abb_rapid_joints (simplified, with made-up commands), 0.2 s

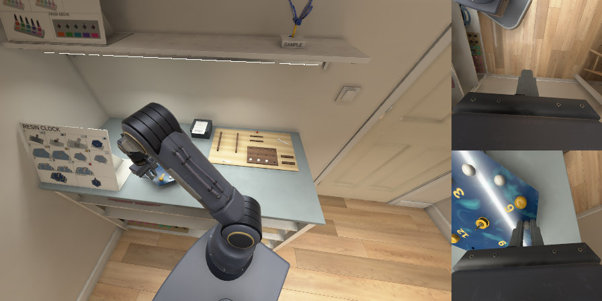R joints -26 50 -32 85 5 52 -8, 539 -171 54, 0 0 -100, -15 99 0, 13. L joints 61 -33 12 120 -6 76 -21, 171 380 252, 1 0 -100, -48 88 0, 0. Torso joints 535. Base. Head -54 49. Camera 19 -63 686, 39 -53 -75, -81 -59 0
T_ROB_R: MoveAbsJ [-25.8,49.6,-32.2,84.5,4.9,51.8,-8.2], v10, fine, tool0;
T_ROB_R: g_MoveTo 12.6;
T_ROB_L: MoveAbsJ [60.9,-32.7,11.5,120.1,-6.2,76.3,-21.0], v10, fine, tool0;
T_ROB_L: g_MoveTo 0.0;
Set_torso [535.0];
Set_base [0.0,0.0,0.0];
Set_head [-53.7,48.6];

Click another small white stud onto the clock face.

T_ROB_R: MoveAbsJ [-26.0,49.8,-32.5,84.8,4.7,51.3,-8.0], v20, fine, tool0;
T_ROB_R: g_MoveTo 25.6;
T_ROB_L: MoveAbsJ [60.9,-32.6,11.5,120.2,-6.2,76.2,-21.0], v10, fine, tool0;
Set_head [-53.6,48.6];
